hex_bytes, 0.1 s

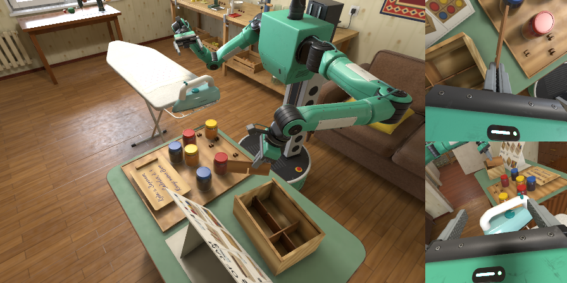R -119 479 1246, 32 28 -91, -95 10 -31, 110. L 145 612 564, -35 94 5, 12 0 99, 3. Base. Camera 803, 0 67 74, 100 1 0

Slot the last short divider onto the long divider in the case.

8008008008008008000007617057D38417FD75FFFF800800800
